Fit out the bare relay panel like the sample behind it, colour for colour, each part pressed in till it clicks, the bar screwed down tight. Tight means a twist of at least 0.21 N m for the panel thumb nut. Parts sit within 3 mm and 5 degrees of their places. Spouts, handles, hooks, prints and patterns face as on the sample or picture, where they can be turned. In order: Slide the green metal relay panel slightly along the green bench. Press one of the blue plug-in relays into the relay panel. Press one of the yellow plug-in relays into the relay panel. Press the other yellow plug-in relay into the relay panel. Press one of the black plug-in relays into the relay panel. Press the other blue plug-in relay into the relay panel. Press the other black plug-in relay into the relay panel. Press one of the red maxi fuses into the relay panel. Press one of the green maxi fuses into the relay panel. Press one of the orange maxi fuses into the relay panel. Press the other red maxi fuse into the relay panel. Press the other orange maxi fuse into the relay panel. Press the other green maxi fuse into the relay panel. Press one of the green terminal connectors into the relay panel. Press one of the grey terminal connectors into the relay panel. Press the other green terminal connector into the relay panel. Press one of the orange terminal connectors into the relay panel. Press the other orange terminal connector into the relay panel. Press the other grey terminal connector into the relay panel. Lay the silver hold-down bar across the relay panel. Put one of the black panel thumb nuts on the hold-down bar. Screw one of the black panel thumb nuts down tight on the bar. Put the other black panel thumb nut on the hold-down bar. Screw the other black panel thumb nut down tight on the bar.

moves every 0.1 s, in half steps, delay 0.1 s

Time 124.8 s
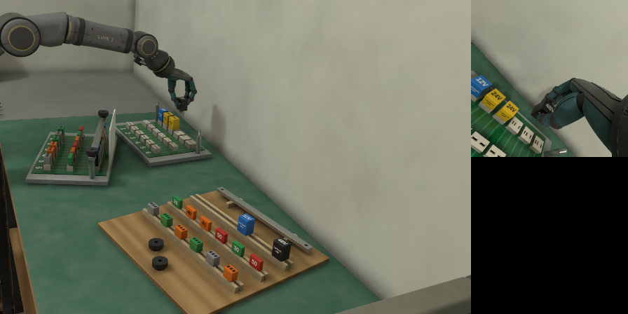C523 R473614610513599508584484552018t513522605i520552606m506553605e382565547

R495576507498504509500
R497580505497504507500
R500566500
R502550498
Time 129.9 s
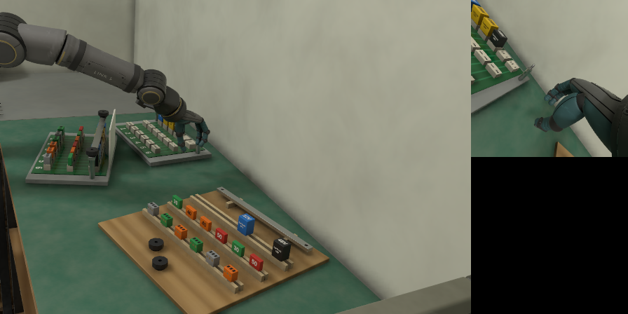C523 R485626557512599510576485563036t512515605i520564605m505564606e390561511

R500500498
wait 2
B500494500
B499484500
B498471500
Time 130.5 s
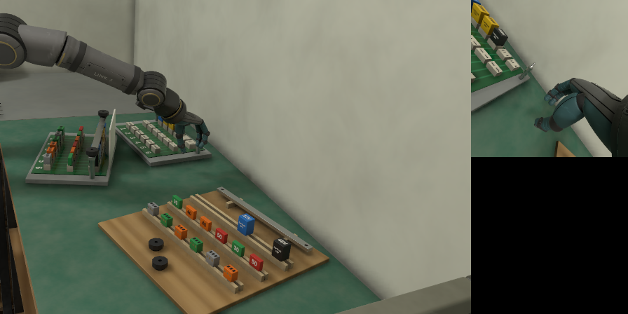C523 R486626556512599510576485563036t512515605i520564605m505564606e392561509

B498460500
B498450500
B497442499
B496436499
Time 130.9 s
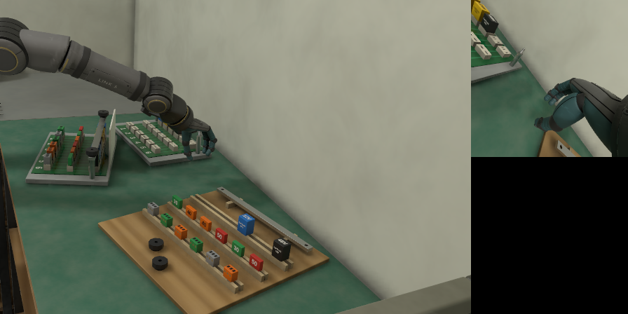C523 R493627540512599510576485563036t512515605i520564605m505564606e399561491

B496431499
B496429500
B496429500
B497431500
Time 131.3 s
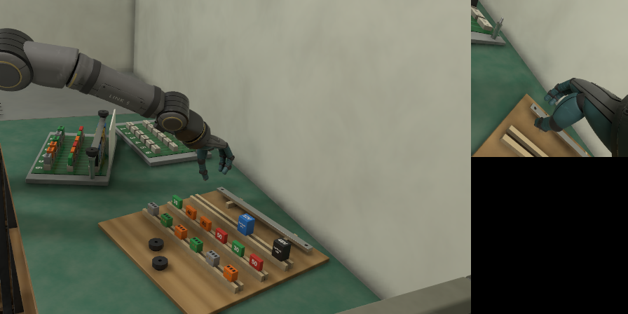C523 R505627514512599510576485563036t512515605i520564605m505564606e411561465

B497435499
B497441499
B497450500
B498459500
